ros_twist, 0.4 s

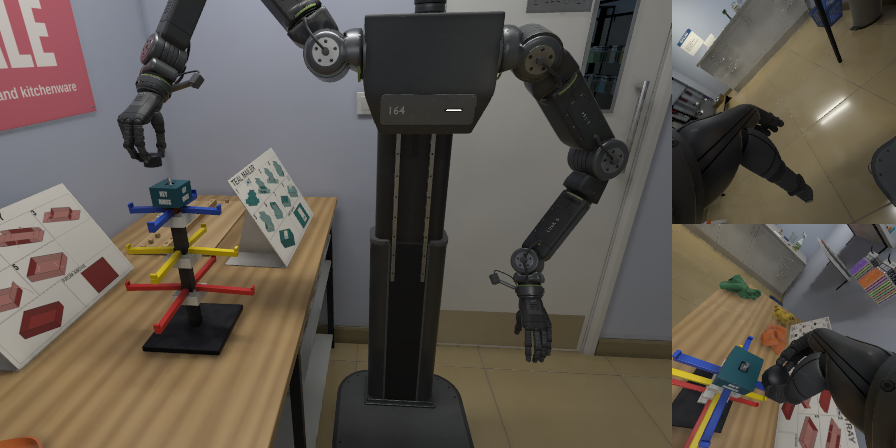R 257 -543 1207, 1 2 -100, 96 -27 1, 29, tips 14 16 105, 18 57 106, 4 57 105, -8 34 55, -18 33 50. L 171 268 716, 0 0 -100, -100 0 0, 81, tips 13 10 103, 18 -89 104, 3 -90 105, -11 -90 102, -24 -88 86. Base. Camera 1001 -115 1386, -92 -8 -39, -8 100 -2

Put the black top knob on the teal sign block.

right_twist: {linear: {x: 0.010, y: 0.024, z: -0.007}, angular: {x: -0.04, y: 0.02, z: 0.02}}
right_gripper: {position: 0.014}
right_thumb: {thumb_x: 0.000, thumb_y: 0.000, thumb_z: 0.000}
right_index: {index_x: 0.000, index_y: 0.000, index_z: 0.000}
right_middle: {middle_x: 0.000, middle_y: 0.000, middle_z: 0.000}
right_ring: {ring_x: 0.000, ring_y: 0.000, ring_z: 0.000}
right_little: {little_x: 0.000, little_y: 0.000, little_z: 0.000}
left_twist: {linear: {x: 0.000, y: 0.000, z: 0.000}, angular: {x: 0.00, y: 0.00, z: 0.00}}
left_gripper: {position: 0.081}
left_thumb: {thumb_x: 0.000, thumb_y: 0.000, thumb_z: 0.000}
left_index: {index_x: 0.000, index_y: 0.000, index_z: 0.000}
left_middle: {middle_x: 0.000, middle_y: 0.000, middle_z: 0.000}
left_ring: {ring_x: 0.000, ring_y: 0.000, ring_z: 0.000}
left_little: {little_x: 0.000, little_y: 0.000, little_z: 0.000}
cmd_vel: {linear: {x: 0.000, y: 0.000}, angular: {z: 0.000}}
